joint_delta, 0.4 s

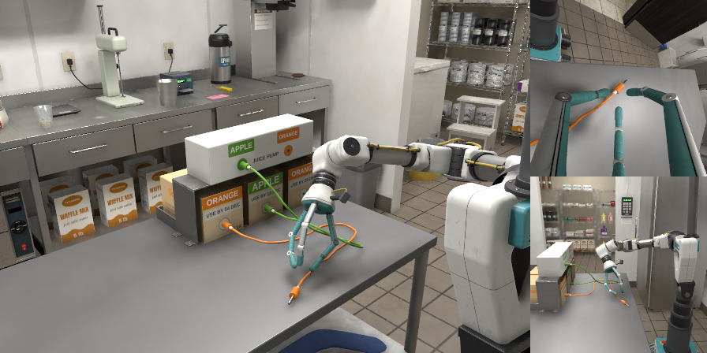R joints 79 29 -74 111 114 -69 11, 419 148 58, -43 60 -67, 51 78 37, 37, tips 0 -25 199, 21 12 199, -22 13 199. Torso joints 284. Camera -355 718 667, 79 -48 -37, -52 -85 -1

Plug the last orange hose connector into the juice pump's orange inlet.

R489493492499489506495499t500500500i500500500m500500500
